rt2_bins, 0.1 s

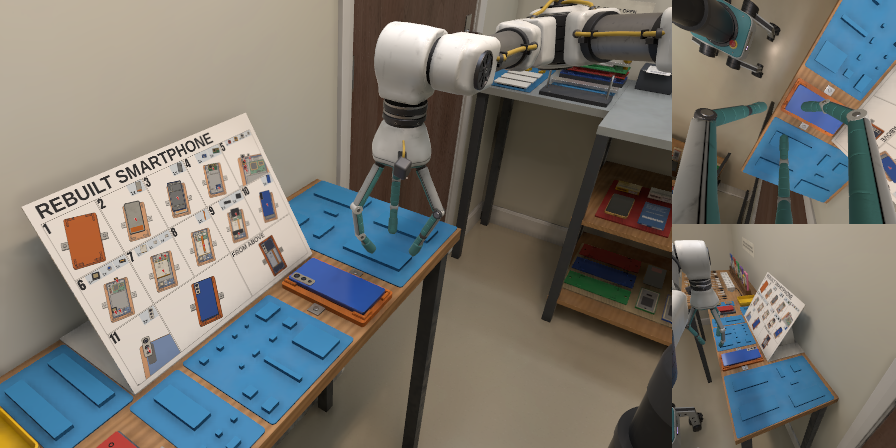R 428 -105 142, 1 0 -100, 100 -6 1, 61, tips 0 -36 199, 32 19 200, -32 19 200. Base. Camera 149 524 612, 44 -72 -54, -85 -53 1

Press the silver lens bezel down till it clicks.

0 122 127 130 128 128 128 168 128 128 128 128 128 128 128 128 128 128 128 128
